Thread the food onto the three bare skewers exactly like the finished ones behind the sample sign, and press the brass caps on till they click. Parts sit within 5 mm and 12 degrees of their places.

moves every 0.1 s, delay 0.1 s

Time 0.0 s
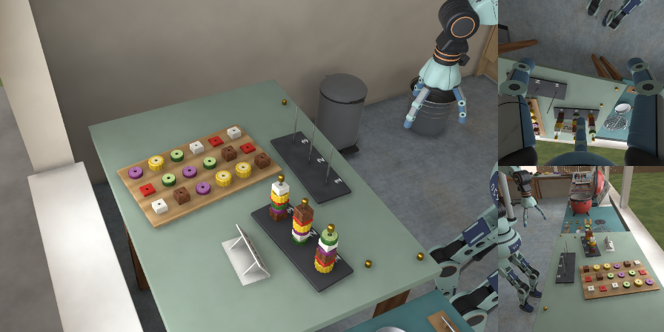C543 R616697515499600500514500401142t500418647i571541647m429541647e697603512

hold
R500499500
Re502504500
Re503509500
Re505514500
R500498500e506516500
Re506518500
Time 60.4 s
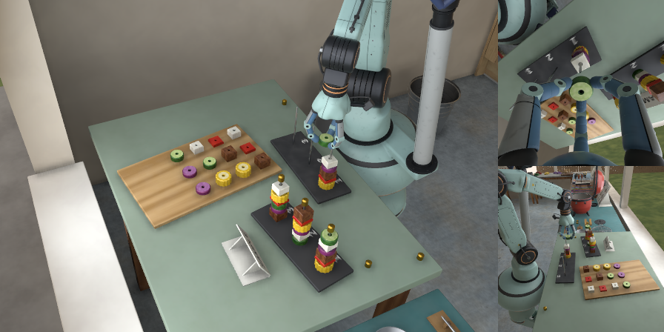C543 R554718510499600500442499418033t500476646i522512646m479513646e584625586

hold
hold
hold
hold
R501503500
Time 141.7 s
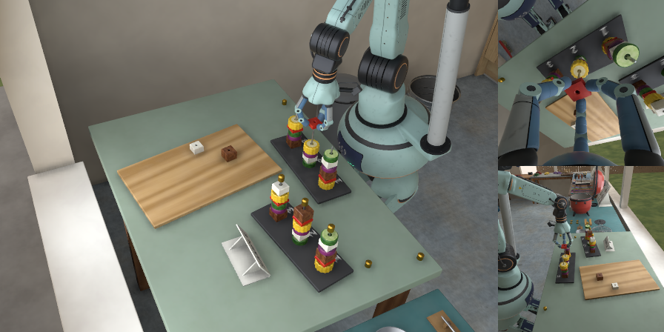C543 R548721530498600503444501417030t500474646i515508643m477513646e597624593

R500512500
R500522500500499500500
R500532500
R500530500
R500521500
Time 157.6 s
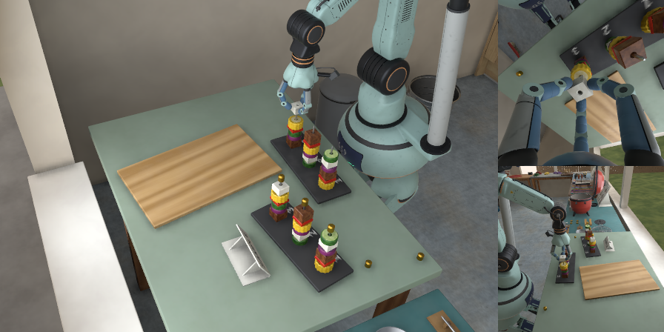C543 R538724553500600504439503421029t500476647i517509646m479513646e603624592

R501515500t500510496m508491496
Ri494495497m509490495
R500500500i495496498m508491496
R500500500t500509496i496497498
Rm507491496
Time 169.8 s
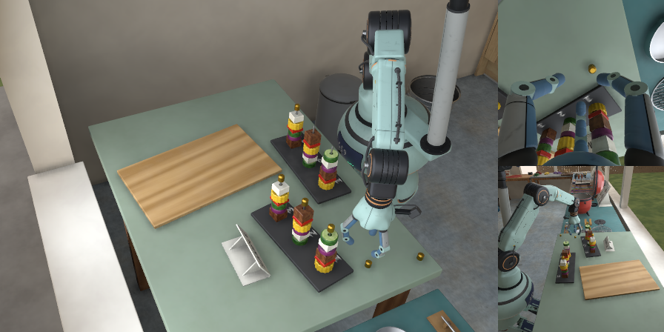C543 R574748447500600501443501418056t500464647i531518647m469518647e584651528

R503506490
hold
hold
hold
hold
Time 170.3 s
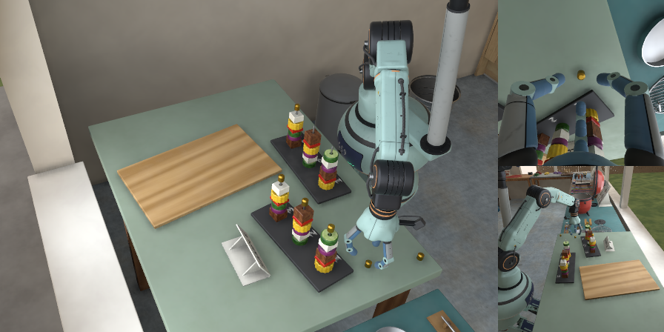C543 R575750443499600500443500418056t500464647i531518647m469518647e585656524

hold
R502506500t500506500i495497500m506497500
R503513500t500512500i489494500m511494500
R502520500t500512500m511494500
R501522500t500513500i489494500m511494500
R500517500t500513500i489494500m511494500
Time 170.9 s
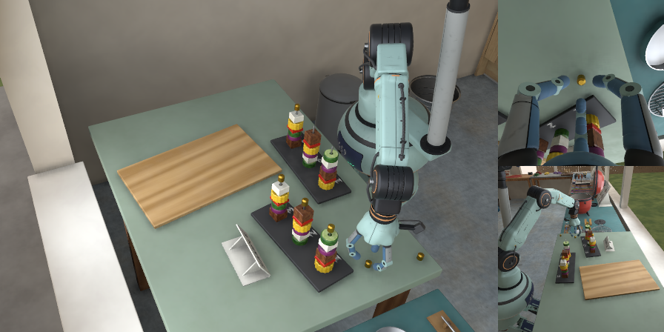C543 R576755444499600500443500418038t500474647i523514647m477513647e585657522

R500509500t500512500i489494500m511494500
Rt500503499i496497498m505497498
Rt500510495i487492493m513492493
Rt500517490i479488486m520488486
Rt500521488i475485483m524486483
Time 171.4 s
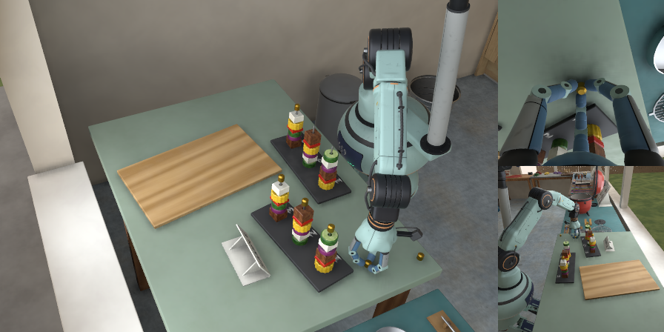C543 R576760443499600500443499418013t500486646i513507646m488507646e584659521

Ri476486483
hold
R500497500
R500494501i478485484
R498491507
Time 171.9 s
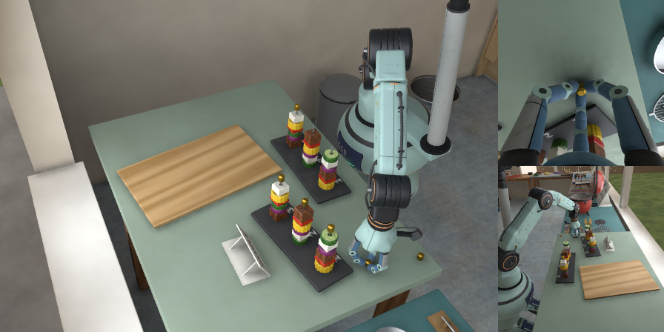C543 R576759443499600500443500418009t500488645i511507645m489506645e584659521

R496488515
R492480527
R489473538
R488469544
R488468545
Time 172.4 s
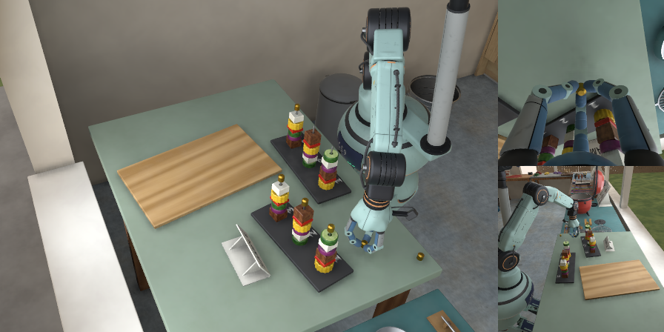C543 R573751455499600499443499418009t500488645i511507645m489506645e583648532

R488468544
R487468545
R487468545
R487467546
R487469545
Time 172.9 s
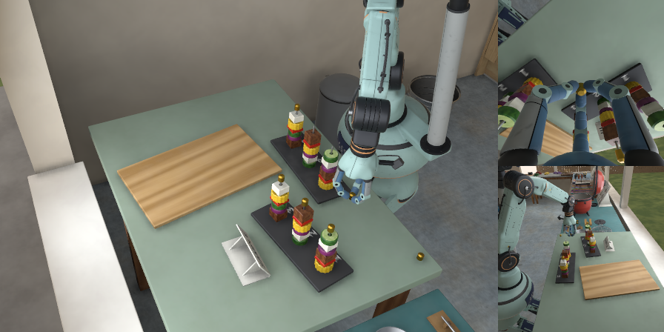C543 R566733479499600499443499418009t500488645i511507645m490506645e583633556

R487470546
R487474546
R487479545
R490489535
R493497523
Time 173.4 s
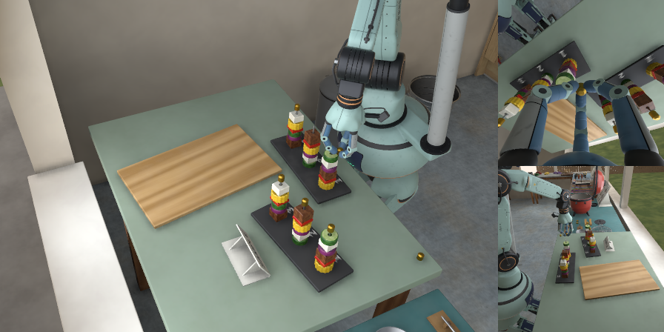C543 R560719504499600499443499418009t500488645i511507645m490506645e589626581

R497501510
R499501504
Ri478484484m522487485
hold
hold
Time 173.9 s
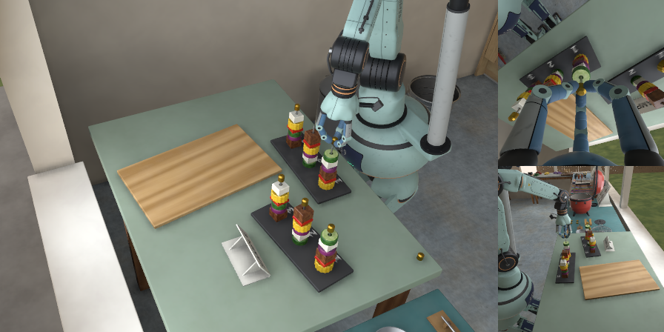C543 R558718510499600500443499418009t500487645i511507645m490506645e590625585

hold
R499502500
R497504500501500501500
R497504500
R499504500500500501500
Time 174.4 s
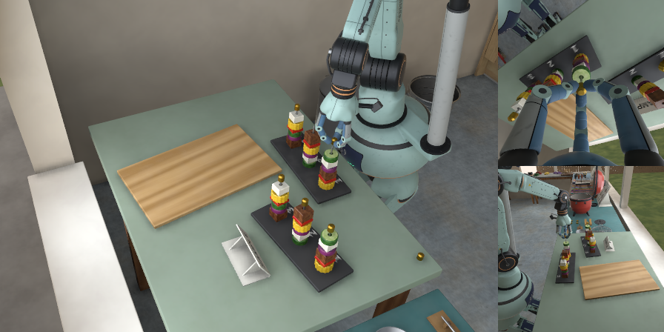C543 R557719510499600500443500418009t500487645i512506645m490506645e590625584

R500504501500500501500
R500504500500500501500
R500505500
R500505500t500520488i477485483m520486485
R500505500
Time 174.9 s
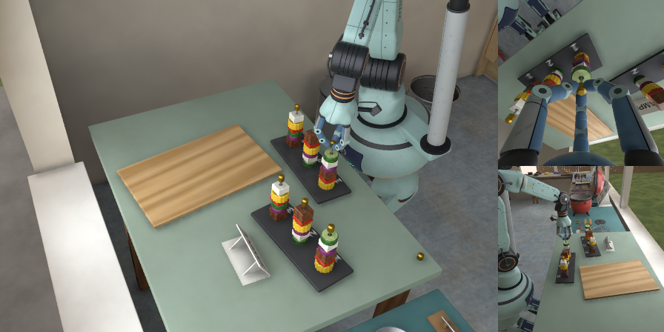C543 R557721510497600501443499418009t500487645i512506645m490506645e590625584

R500505500
R499505500
R499504500
R500504500
R500506500
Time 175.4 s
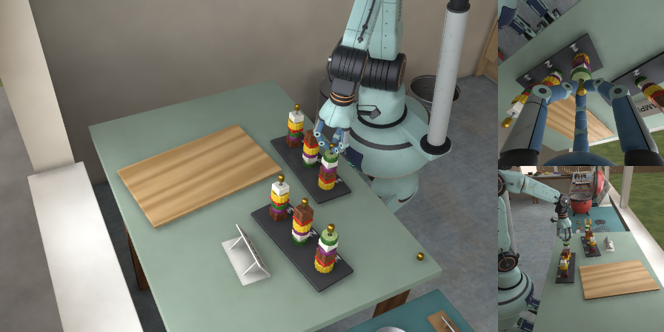C543 R557724510497600501443499418009t500487645i512506645m490506645e589625583

R500506500
R500500500
hold
hold
hold
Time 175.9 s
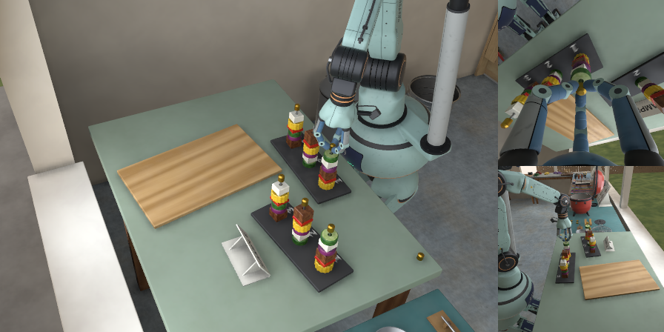C543 R557724510497600501443499418009t500488645i512506645m490505645e589625583

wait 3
R499499501
R499498501
hold
hold
Rt501520488i477484483m520487486
hold
hold
Rt500511495i487492493m510493494
R500500500t500501500i499500500m501500500
Rt500498500i502501500m498501500
R499498501t500496500i503502500m497502500
R500492500t500489500i509505500m490505500
R502485497t500477500i519512500m481511501
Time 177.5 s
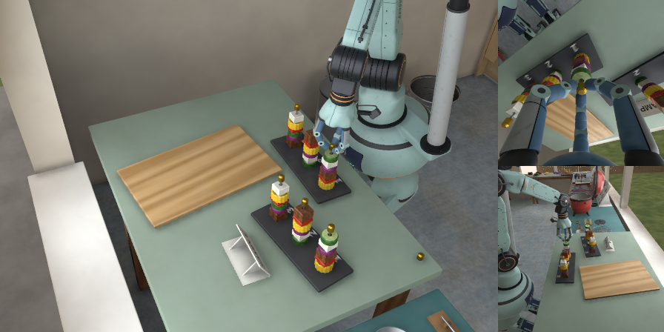C543 R557723511497600501443499418015t500485646i515508646m488507645e589625583

R512485486t500482500i517511500
R522492474t500489500i511507500
R530505465i503502500
R532517462500500499500
R534523460
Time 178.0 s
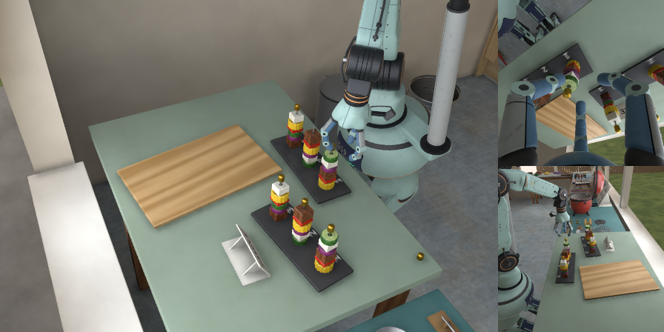C543 R565719501497600501443499418056t500464646i532518646m470517646e588626579

R533524461
R533524462499500499500
R533524462
R533525461
R533525461499500499500
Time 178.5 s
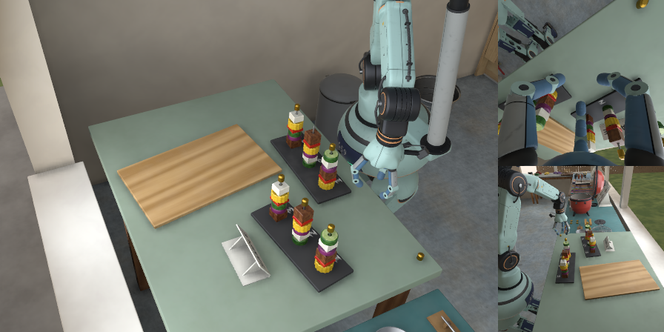C543 R583732479498600501442500418056t500464646i531518646m469518646e588632557

R533524462499500498500
R533523462
R533524462
R530523464
R523517472
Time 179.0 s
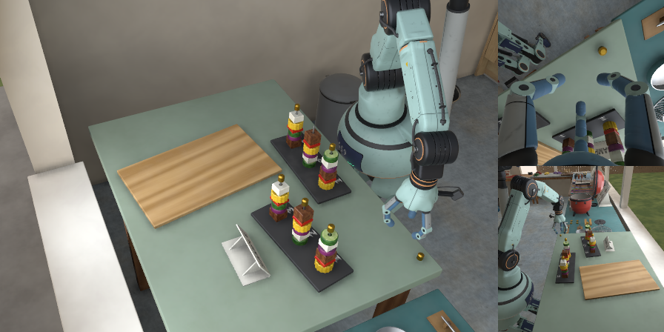C543 R599743460499600502442501418056t500464646i531518646m469518646e594643535

R514511483
R507505492
hold
hold
hold
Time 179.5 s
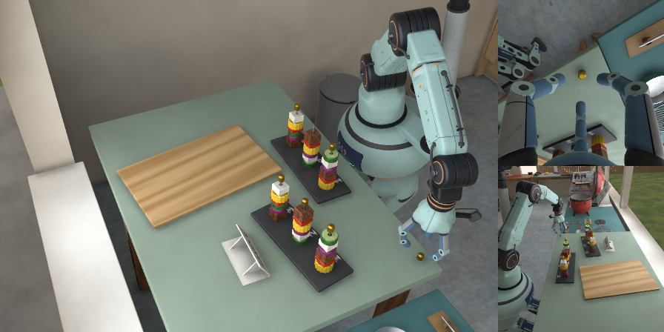C543 R608750450500600501442500418056t500464646i531518646m469518646e598650527

hold
R502507498t500512500i490494500m510494500
R504514497
R504520498t500512500i490494500m511494500
R502522500t500512500i489494500m511494500
